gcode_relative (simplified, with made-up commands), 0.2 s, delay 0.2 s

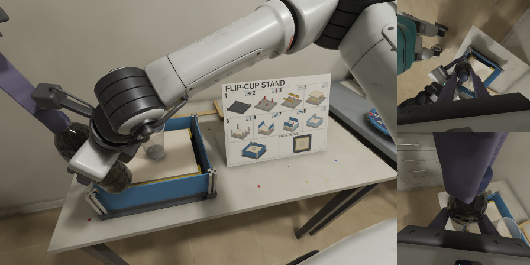R 453 84 1034, 45 43 -78, 79 -60 12, 68. L 437 96 1178, 3 -17 -98, 87 48 -6, 42. Base. Head -23 43. Camera 147 -32 1349, 68 -28 -68, -39 -92 0

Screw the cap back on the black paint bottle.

T1 G91 G1 X0.0 Y0.0 Z0.0 A0.0 B0.0 C0.0 S61.3
T2 G91 G1 X-0.1 Y-0.4 Z-0.1 A0.0 B0.1 C0.1 S0.0
